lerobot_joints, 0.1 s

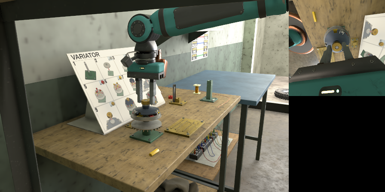R joints 19 -5 106 0 79 89, 574 -173 131, 0 0 -100, 95 -31 0, 34. Camera 455 563 344, 16 -95 -26, -99 -16 -2
{"j1.pos": 18.7, "j2.pos": -5.1, "j3.pos": 106.1, "j4.pos": 0.2, "j5.pos": 78.8, "j6.pos": 89.1, "grip.pos": 31}

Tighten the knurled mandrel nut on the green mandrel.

{"j1.pos": 18.7, "j2.pos": -5.1, "j3.pos": 106.0, "j4.pos": 0.2, "j5.pos": 79.0, "j6.pos": 54.6, "grip.pos": 31}
